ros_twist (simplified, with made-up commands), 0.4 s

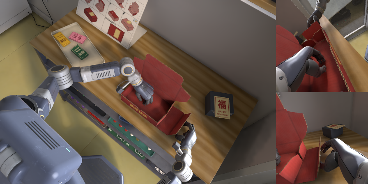R 539 -200 847, 37 70 -61, 92 -33 19, 38, tips 8 23 123, 23 76 125, 6 76 125, -10 41 66, -21 39 59. L 530 28 836, 1 0 -100, -14 99 -1, 10, tips 15 -34 123, 23 -59 124, 6 -60 124, -10 -41 64, -21 -39 58. Base. Camera 104 -196 1889, 38 23 -89, 65 -76 8

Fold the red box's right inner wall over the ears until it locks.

right_twist: {linear: {x: 0.015, y: 0.084, z: 0.091}, angular: {x: -0.27, y: -0.63, z: 0.89}}
right_gripper: {position: 0.047}
right_thumb: {thumb_x: 0.010, thumb_y: -0.007, thumb_z: 0.001}
right_index: {index_x: 0.003, index_y: 0.000, index_z: 0.000}
right_middle: {middle_x: 0.000, middle_y: 0.000, middle_z: 0.000}
right_ring: {ring_x: 0.000, ring_y: 0.000, ring_z: 0.000}
right_little: {little_x: 0.000, little_y: 0.000, little_z: 0.000}
left_twist: {linear: {x: 0.000, y: -0.001, z: 0.000}, angular: {x: 0.00, y: 0.00, z: 0.00}}
left_gripper: {position: 0.017}
left_thumb: {thumb_x: 0.000, thumb_y: 0.000, thumb_z: 0.000}
left_index: {index_x: 0.000, index_y: 0.000, index_z: 0.000}
left_middle: {middle_x: 0.000, middle_y: 0.000, middle_z: 0.000}
left_ring: {ring_x: 0.000, ring_y: 0.000, ring_z: 0.000}
left_little: {little_x: 0.000, little_y: 0.000, little_z: 0.000}
cmd_vel: {linear: {x: 0.000, y: 0.000}, angular: {z: 0.000}}
